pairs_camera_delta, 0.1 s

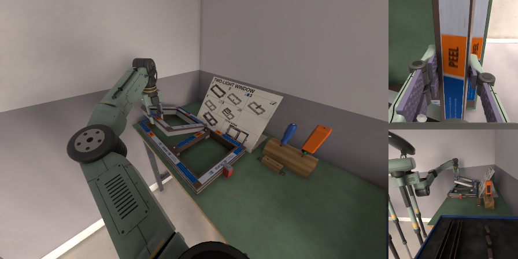R -198 -55 672, 1 79 61, -76 40 -51, 34. Base. Camera 503, 0 -79 -61

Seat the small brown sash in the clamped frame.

position x=-3 y=+15 z=+8 rotation rx=+1.0 ry=+0.7 rz=-0.7 grip=-34 | base forward=+0 left=+0 turn_left=+0.0
